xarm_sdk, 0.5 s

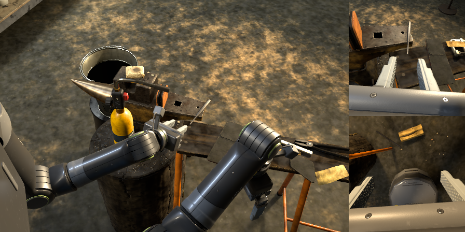R 599 18 349, 0 0 -100, 0 -100 0, 110. L 558 343 246, 70 52 -48, 61 -79 3, 34. Camera 285 -322 1127, 24 61 -76, 94 -35 1
right.set_servo_cartesian([599.3, 18.1, 349.4, 179.9, 0.1, 0.0])
right.set_gripper_position(850)
left.set_servo_cartesian([558.1, 343.4, 246.1, 176.9, -61.1, 40.1])
left.set_gripper_position(262)

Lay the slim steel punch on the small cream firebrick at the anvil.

right.set_servo_cartesian([599.5, 18.5, 349.1, 179.9, 0.1, 0.0])
left.set_servo_cartesian([627.5, 376.5, 253.5, 179.9, -50.1, 44.0])
